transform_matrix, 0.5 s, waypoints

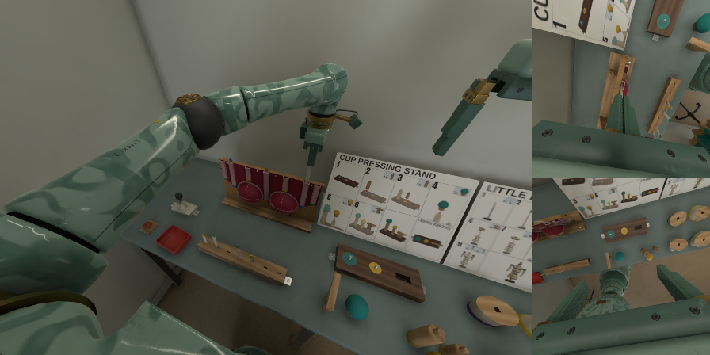R 432 -182 499, 0 0 -100, 0 -100 0, 110. L 584 66 313, 2 0 -100, -100 0 -2, 1. Base. Head 22 42. Camera 132 31 636, 69 28 -67, 37 -93 0
right matrix: 1.000 0.000 0.002 0.432 0.000 -1.000 -0.001 -0.182 0.002 0.001 -1.000 0.499; gripper: 0.110
left matrix: 0.002 -1.000 0.016 0.584 -1.000 -0.002 -0.002 0.066 0.002 -0.016 -1.000 0.313; gripper: 0.001
base: 0.000 0.000 0.000
head: 0.384 0.732

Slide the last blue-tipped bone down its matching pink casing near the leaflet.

right matrix: 1.000 0.000 0.001 0.432 0.000 -1.000 -0.001 -0.182 0.001 0.001 -1.000 0.499
left matrix: -0.008 -1.000 0.016 0.585 -1.000 0.008 -0.003 0.066 0.003 -0.016 -1.000 0.244; gripper: 0.000
head: 0.381 0.730
